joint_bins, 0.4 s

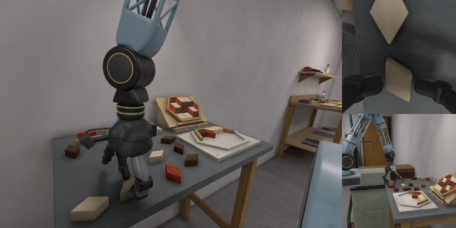R joints -15 25 7 135 -9 20 40, 481 166 23, 0 0 -100, 99 -17 0, 40, tips 0 -33 158, 30 123 158, 0 30 160, -30 125 157. Torso joints 505. Base. Camera 183 343 295, 68 -69 -24, -70 -71 7

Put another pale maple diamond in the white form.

128 128 128 128 128 128 128 42 128 134 128 128 128 128 128 122 128 128 128 128 128 128 128 128
